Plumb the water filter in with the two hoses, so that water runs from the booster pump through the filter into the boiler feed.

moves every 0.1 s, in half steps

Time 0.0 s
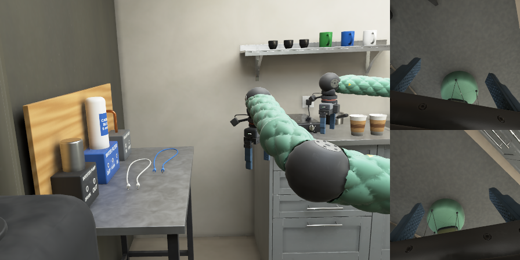C512 R651590625500600500564500577110e777552634 L555594527500600500564500577110e563556401

R501496499 L501498499
R501494499 L501494499
R500486497e487492501 L501484499e497494511
R501474496e487478501 L503472497e497480511
R503460497e487466501 L501462496e497468511
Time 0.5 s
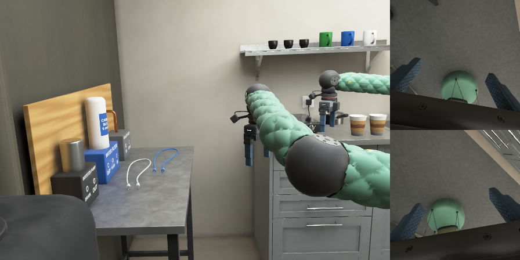C512 R651586625500600500564500577110e777550634 L555590527500600500564500577110e563554401

R503454497e487462501 L501454496e498464513
R500446497e484460501 L501446499e498462516
R500446497e484460501 L501448499e498462516
R501452499e484462501 L501454499e497462514
R501456499e486462503 L501456499e498462513
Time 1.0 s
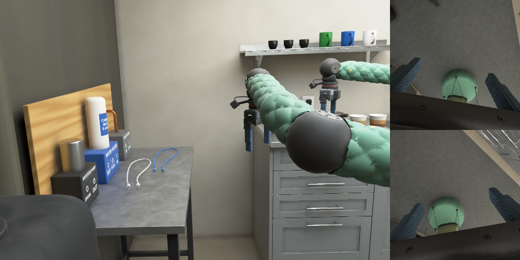C512 R651573625500600500564500577110e777538634 L555577527500600500564500577110e563542401

R501456499e486460503 L501456499e497464514
R501454499e487458501 L500454497e497462514
R501454499e484460501 L500454497e498462513
R501456496e484464501 L501456499e498464513
R501460496e484464501 L501460499e497468514
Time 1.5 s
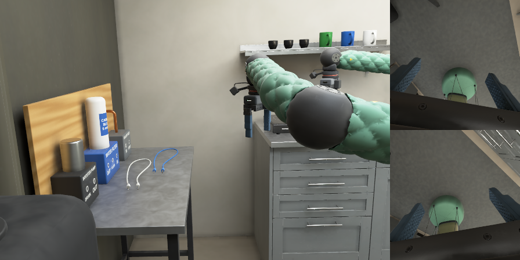C512 R651562625500600500564500577110e777527634 L555566527500600500564500577110e563531401

R501458499e486464503 L501460499e497468514
R501456499e486462503 L503458497e496464513
R500454497e484460501 L503454497e498462513
R501458496e484462501 L501456496e498464513
R503458497e484464501 L500458497e497466514
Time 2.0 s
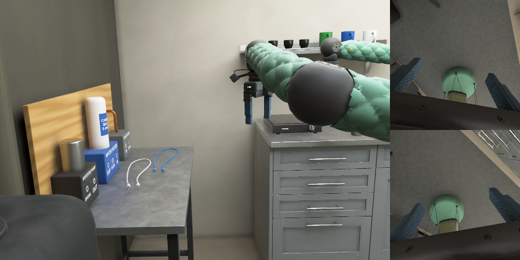C512 R651551625500600500564500577110e777516634 L555555527500600500564500577110e563520401

R501458499e486464503 L501460499e497466514
R501456499e484462501 L501458499e497464514
R500462497e484464501 L501462499e497466514
R501472496e486468503 L500470497e496472513
R501484496 L501484496e496486513
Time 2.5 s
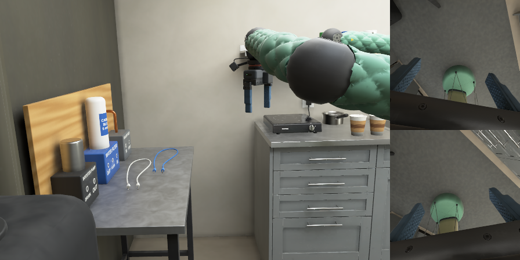C512 R651542625500600500564500577110e777506634 L555546527500600500564500577110e563510401

R501492499
L501498499
hold
hold
hold
hold
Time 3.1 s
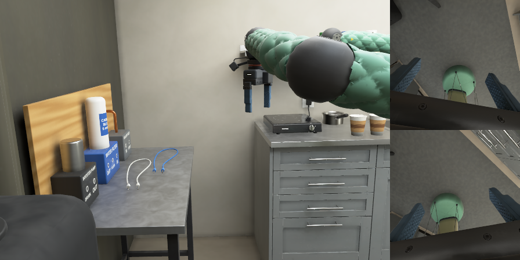C512 R651542625500600500564500577110e777505634 L555546527500600500564500577110e563509401

B502499501
B503498502
B505498504
B507497505
B509496506
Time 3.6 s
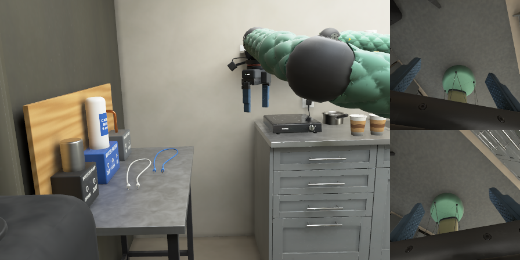C512 R649542626500600500563500577110e774505637 L553546527500600500563500577110e562509401

B511495507
B512494509
B514493510
B515493510
B517492512
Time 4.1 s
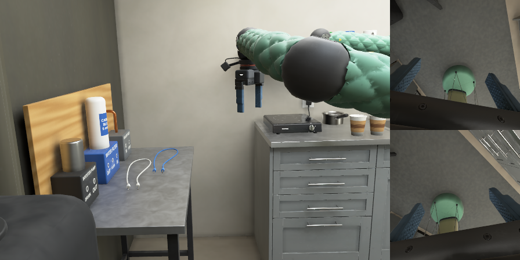C512 R640542630500600500561500579110e765505644 L548546528500600500561500579110e561509402

B519491514
B520491514
B521490514
B523489516
B524489517
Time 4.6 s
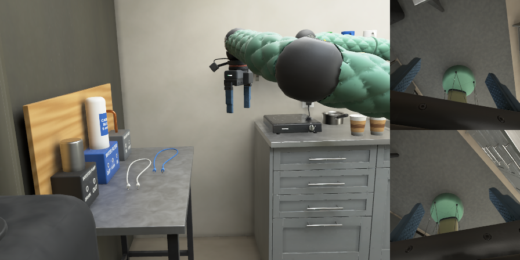C512 R625542635500600500556500583110e749505656 L538547528500600500556500583110e558509403

B526488518
B527488519
B528487520
B529487520
B531486521
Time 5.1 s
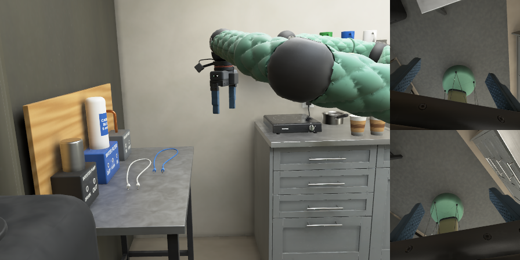C512 R604542640500600500550500586110e727505670 L526546527500600500550500586110e554509404

B531486522
B531486522
B533485522
B532485522
B534485524
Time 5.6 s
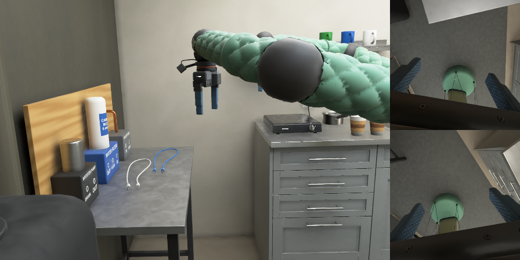C512 R580542644500600500543500590110e699505685 L512546525500600500543500590110e550509406

B533485523
B534484523
L503496497 B534484524
B535484525
B535485524
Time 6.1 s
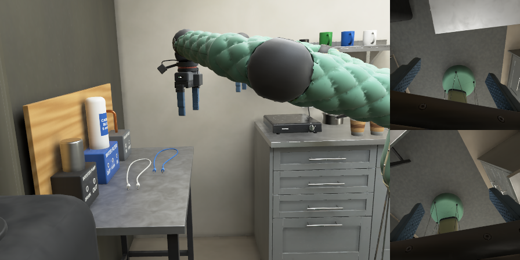C512 R554542647500600500535500594110e669505698 L497546522500600500535500594110e546509406

B534485524
B534485524
B534484524
B533485523
B533485523
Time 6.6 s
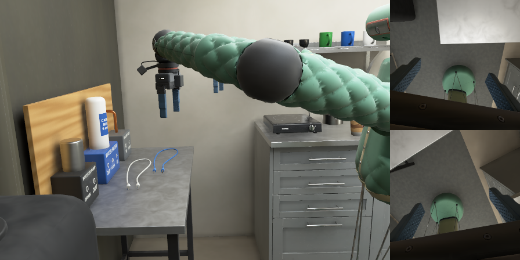C512 R528542647500600500526500596110e638505708 L482546518500600500526500596110e541509406

B533485522
B532485522
B531486522
B530487521
B530487521
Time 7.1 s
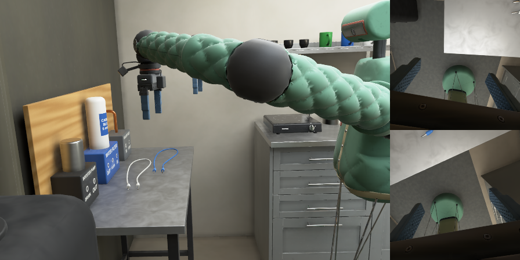C512 R504542645500600500518500598110e609505715 L468546513500600500518500598110e537509407

B529487520
B527487519
B526487518
B525488518
B524489517
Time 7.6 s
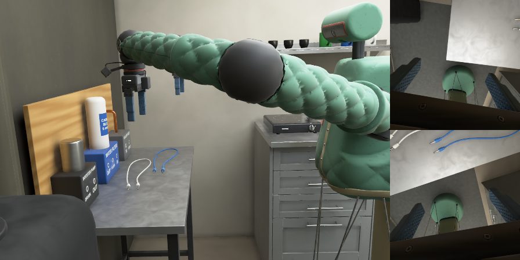C512 R483542642500600500511500599110e583505719 L457546507500600500511500599110e533509406

B523490516
B520491514
B519491513
B518491513
B517492512
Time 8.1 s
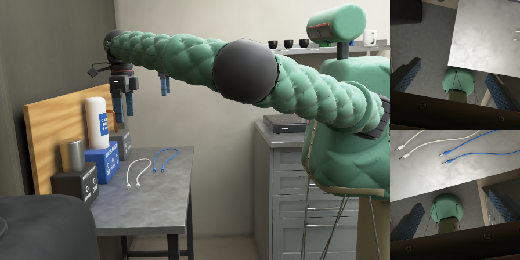C512 R468542638500600500506500600110e563505721 L449546502500600500506500600110e530509406

B515493510
B513494509
B511495508
B509496507
B508496506
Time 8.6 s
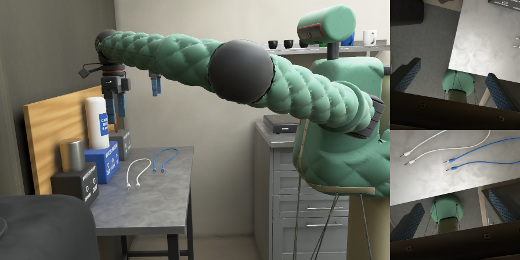C512 R458542636500600500502500600110e551505721 L444546499500600500502500600110e529509405

B506497504
B504498503
B503499502
hold
hold
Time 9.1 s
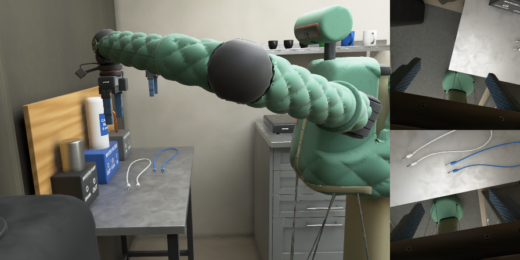C512 R455542635500600500501500600110e547505721 L443546498500600500501500600110e528509405

hold
R520512472489502494500
R539530442476506487500
R563546413463510477500e483540503
R588550387454514467500e486548506
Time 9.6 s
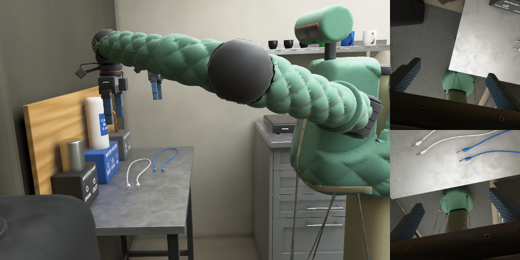C512 R463548624509598484506515599110e546510723 L443546498500600500501500600110e528509405

R604538378448520459500e487554507
R610524378448524450500e489558508
R613506383449528443500e491556508
R607488397455528440500e494554508
R601474406458530435500e498556513
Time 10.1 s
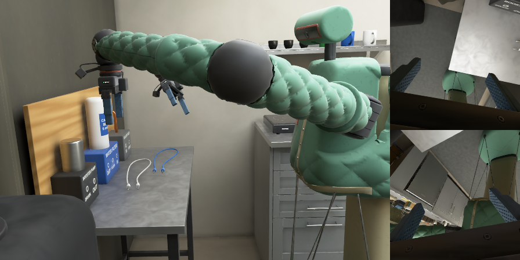C512 R491554593539570440542545579110e547522726 L443546498500600500501500600110e528509405

R587464420464530435500e500552511
R574458430468530430500e500546508
R563454441474528428500e500542506
R547450451478528426500e503542509
R536450456479528425500e504538507
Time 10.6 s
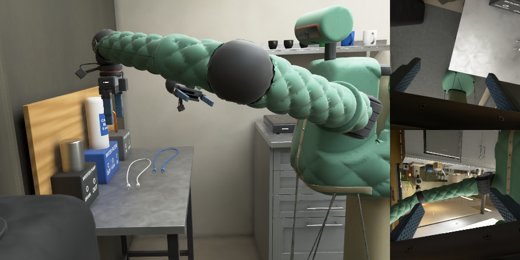C512 R509543576548522415583522552110e549533730 L443546498500600500501500600110e528509405

R521452465484526424500
R512458472486524424500
R499462476491522422500
R489472480492520424500e503526506
R479480484495520424500
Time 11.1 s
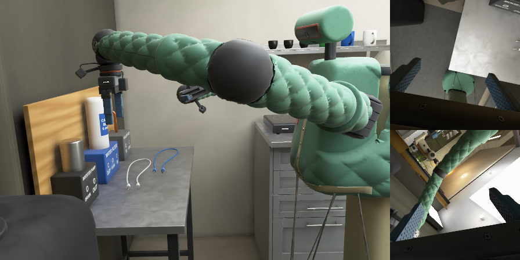C512 R510533568529484406587463533110e552540732 L443546498500600500501500600110e528509406

R472488486498520421500
R463496488499520422500
R459506493501520424500e500522500 Le489504508
R453516495502520425500e499518501
R446526497503520421500
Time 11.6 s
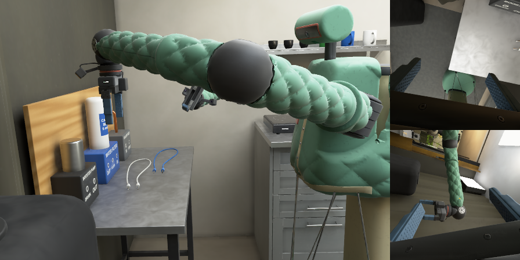C512 R499534566495475403545413520110e554546734 L443546498500600500501500600110e528509405

R441536500503520424500
R438540502505520428500
R450534504505518442500
R465526504505514459500
R472524503503512466500
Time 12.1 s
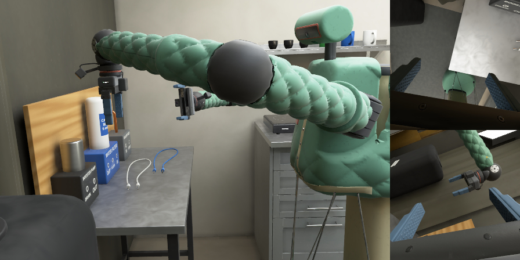C512 R485544567468490406491401514110e554558733 L443546498500600500501500600110e528509406

R472522505503512469500
R462532510503514460500e490546487
R442544515505522445500e485540484
R429556522506530435500
R422564532509534429500
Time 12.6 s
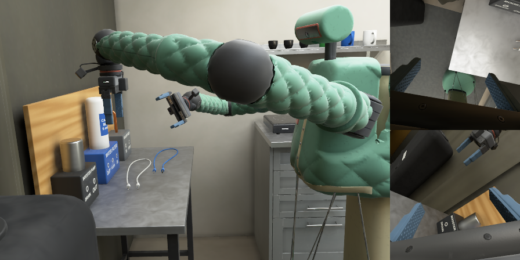C512 R471555571453511413451414515110e552573729 L443546498500600500501500600110e528509405

R425562540508536431500
R425560549508540431500
R427560555509542432500
R432554562510544436500e463482477
R436550569510548436500e465478481
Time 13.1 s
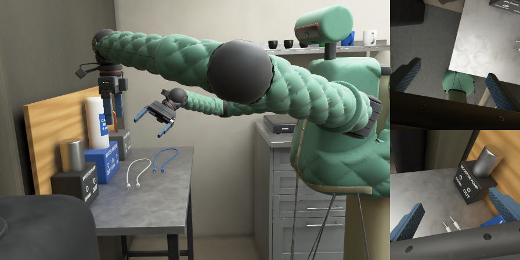C512 R450572585444551435418456536110e545572725 L443546498500600500501500600110e528509405

R444542572510550439500e462480476
R450538577510552439500e461478474
R460532579510552442500e463472477
R471524573510548448500e465478476
R483512559509538460500
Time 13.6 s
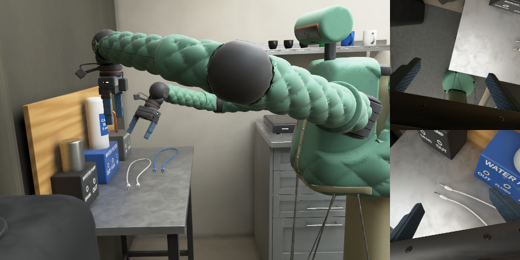C512 R438582605458583464430496571110e538564721 L443546498500600500501500600110e528509405

R493506538509526475500
R500502517
hold
R501496499500500500500
R501496499
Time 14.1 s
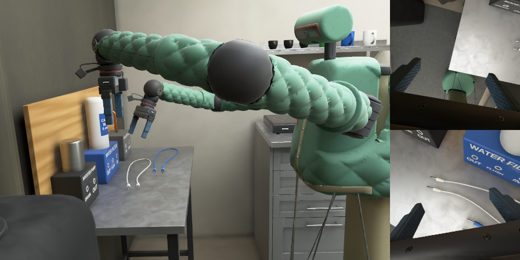C512 R437584610464589471439501579110e536563720 L443546498500600500501500600110e528509405

hold
hold
hold
R504494499
hold
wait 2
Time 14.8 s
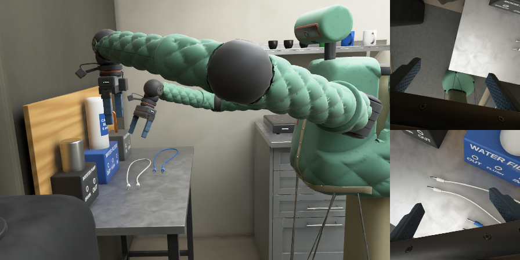C512 R437583610464589471439501579110e536563720 L443546498500600500501500600110e528509405

R500508492501490499460
R499520484503480497460
R495536475503468497460
R492548469504458496460
R490556465507452496468
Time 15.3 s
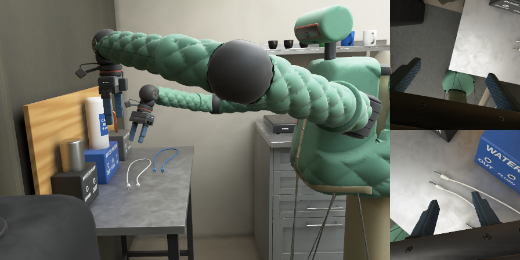C512 R435591605473590466423501563046e533566716 L443546498500600500501500600110e528509405

R490556465507450496500
R490556465509450497500
R492556466509450497500e457518450
R492554466509452497500
R490556465508450500500
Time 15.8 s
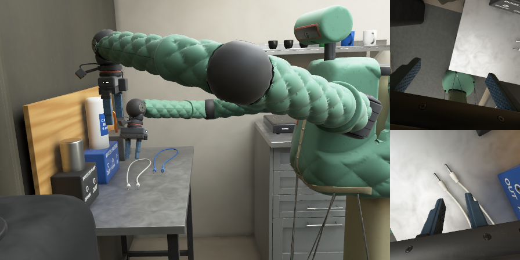C512 R432607596493593465402501522034e523571706 L443546498500600500501500600110e528509405

R488560462508452500500
R486562463507460501500
R489552466504472501500
R492536474501484501500
R496516487
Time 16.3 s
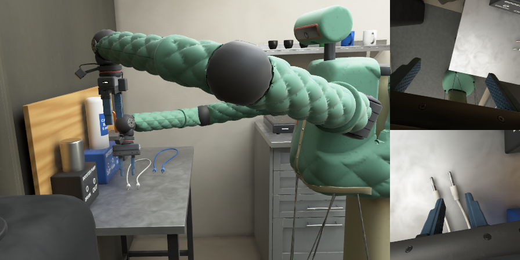C512 R428622586503595469401500489034e516577694 L443546498500600500501500600110e528509405

R500502497
hold
R501496501500500500500
R501498501
R503510500500498500500
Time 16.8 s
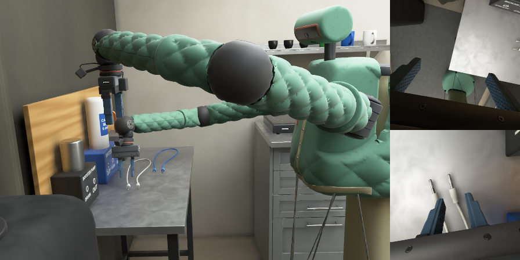C512 R428623586503595469401500489034e515578693 L443546498500600500501500600110e528509405

R506522497500496500500
R507532493500494500500e493516482
R506534492e493516482
R504530493500498500500
R504524493
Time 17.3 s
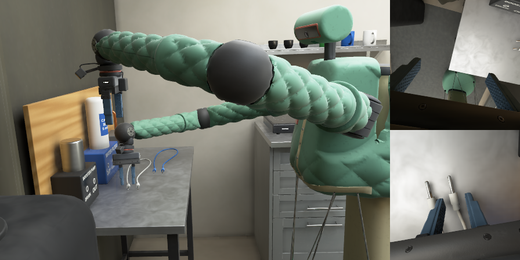C512 R429631584505595470401500486034e515581692 L443546498500600500501500600110e528509405

R504512496
R503504497500500500466
hold
hold
hold
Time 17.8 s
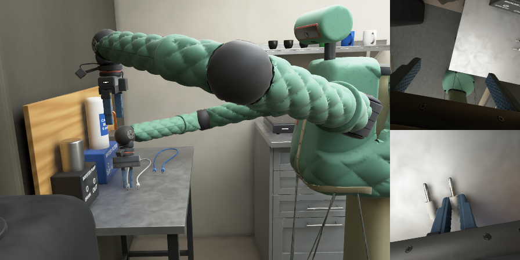C512 R429633583505595470401500486014e515582691 L443546498500600500501500600110e528509405

R501496501
R501478501
R503458503500502500500
R501442507500516500500
R501440513500532500500
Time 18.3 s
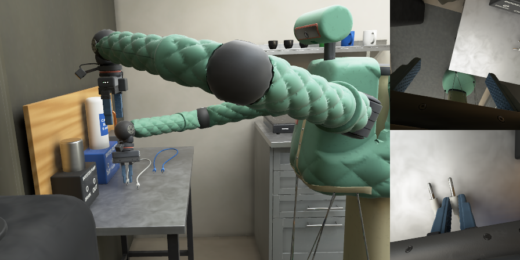C512 R429626584503595470400500490014e515579692 L443546498500600500501500600110e528509405

R501454518500544500500e507484516
R501472521500552500500e510488518
R498482521500554500500
R500486523500554500500
R500488523500554500500
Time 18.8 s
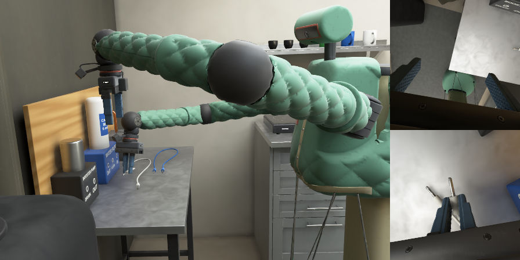C512 R428619589490595471407500536014e519575699 L443546498500600500501500600110e528509405

R500490523500554500500
R501490524501554499500
R503490523501554499500
R503490523501554501500e499498499
R503490523501554501500e499498499
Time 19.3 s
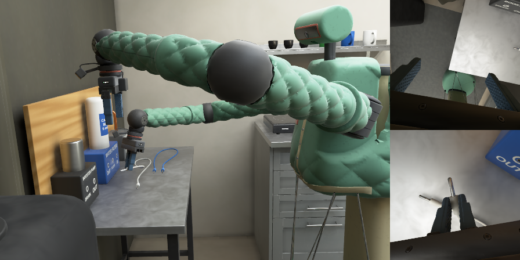C512 R428617595477595481436500577014e522575703 L443546498500600500501500600110e528509405

R501488524501554499500e496498496
R498490524501554499500e493504490
R496492524500554500500e492502489
R491494523500552500500
R477496520500548500500
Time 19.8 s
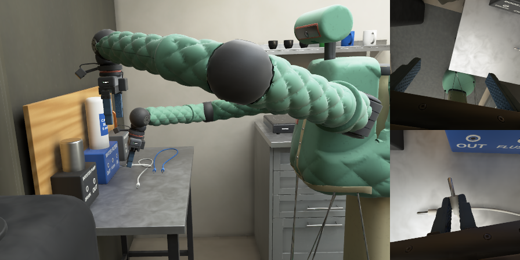C512 R427615601471596494480500598014e522573703 L443546498500600500501500600110e528509405

R465500515501540499500
R459504510501526499500
R462504504500514500500
R479500501
R494496500500502503500
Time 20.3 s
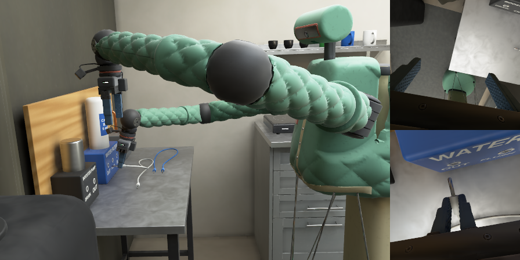C512 R417616603472596501502500600014e517574697 L443547498500600500501500600110e528509405

hold
R504498501500500500500
R501498501
R497498506
R491498511
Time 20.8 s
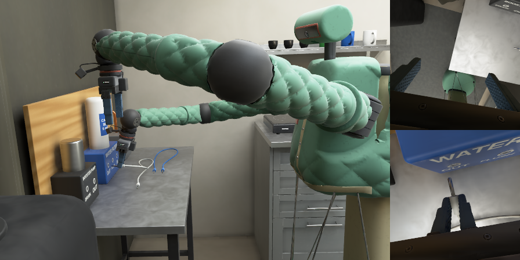C512 R417616603471596501502500600014e517574697 L443546498500600500501500600110e528509405

R491498514
R491496514
R490496510
R489496506
R487496501
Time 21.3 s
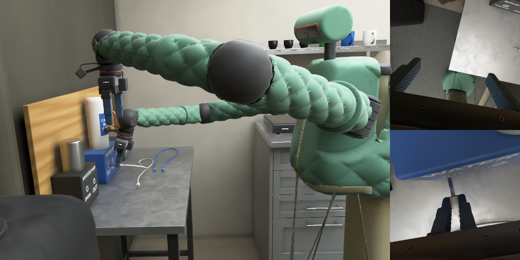C512 R414616606471596501502500600014e517574697 L443546498500600500501500600110e528509405

R487496501e486496483
R486498503
R484498501
R484498501
R482496501499500501500
